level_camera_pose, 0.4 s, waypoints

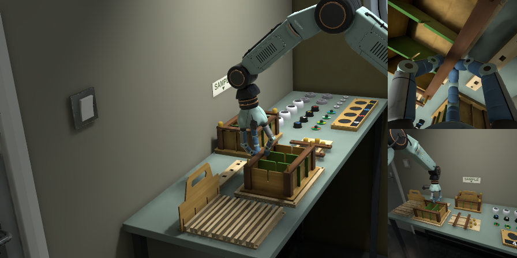R 153 676 1563, 15 98 -9, -84 18 51, 15, tips 0 -24 147, 9 7 144, -8 7 144. Base. Camera 772, -3 35 94, 100 8 0
R538669641515598491416518551015t500500500i500500500m500500500 B500500500

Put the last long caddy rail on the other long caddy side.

R538669641515598491416518551022t500496500i504502500m497502500
